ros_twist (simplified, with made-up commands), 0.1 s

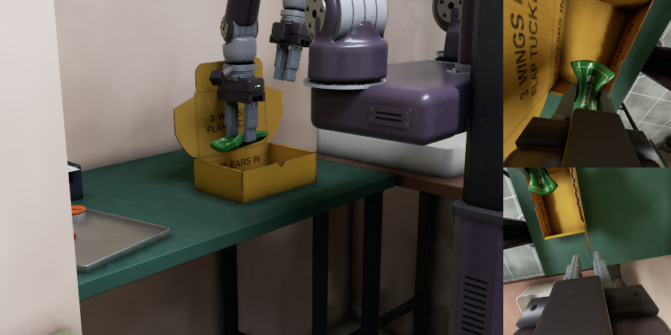R 520 -173 226, 1 24 -97, 100 -3 0, 26. L 439 54 130, 0 1 -100, -100 -6 0, 41. Base. Camera -617 1068 443, 69 -68 -26, -71 -71 -1

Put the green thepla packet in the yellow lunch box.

right_twist: {linear: {x: 0.000, y: 0.000, z: 0.000}, angular: {x: 0.00, y: 0.00, z: 0.00}}
right_gripper: {position: 0.026}
left_twist: {linear: {x: 0.024, y: -0.234, z: 0.001}, angular: {x: -0.02, y: 0.02, z: -0.24}}
left_gripper: {position: 0.040}
cmd_vel: {linear: {x: 0.000, y: 0.000}, angular: {z: 0.00}}
